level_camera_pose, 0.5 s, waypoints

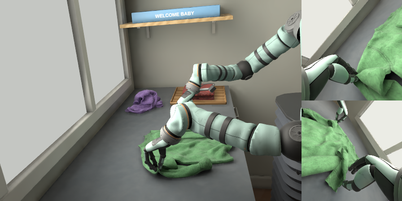R 105 449 1053, 0 100 0, -91 0 -41, 30, tips 13 18 104, 18 61 105, 3 61 106. L -23 472 735, 0 100 0, 98 0 -19, 0, tips 12 -31 106, 17 -42 105, 5 -42 105. Base. Camera 1290, -3 32 95, 100 9 0
R526612513500600500409500459030t500500500i500500500m500500500 L494618434500600500598500481000t500500500i500500500m500500500 B500500500

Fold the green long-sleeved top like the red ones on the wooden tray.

R527624511500600500408500461030 Lt504475489i499515493m500508496
